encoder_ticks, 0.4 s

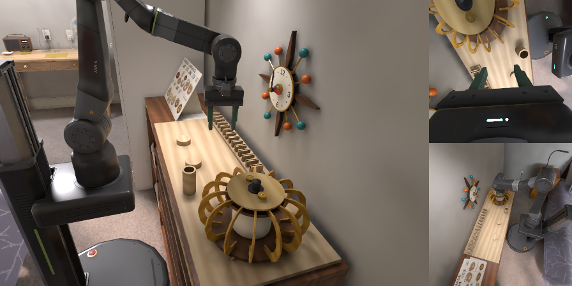R joints 13 19 88 0 73 89, 459 -156 293, 0 0 -100, -98 21 0, 60. Torso joints 469. Base. Camera 196 -855 655, 28 82 -49, 95 -31 4
2192,2265,3052,2050,2873,3065,60,469,0,0,2048

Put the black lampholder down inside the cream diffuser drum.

done
